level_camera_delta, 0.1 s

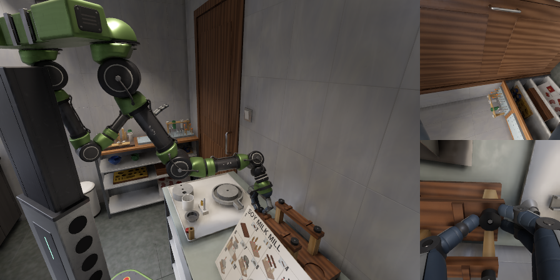R 232 633 748, -2 100 0, -55 -1 83, 25, tips 0 -23 143, 12 19 145, -12 20 146. L -303 344 1257, 66 33 67, -26 94 -20, 126, tips 0 103 127, 12 -102 129, -12 -102 129. Base. Camera 805, 0 36 93, 100 1 0

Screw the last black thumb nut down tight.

R500499500500435499497t500501500i500499500m500498500 L500500500500500500500t500500500i500500500m500500500 B500500500
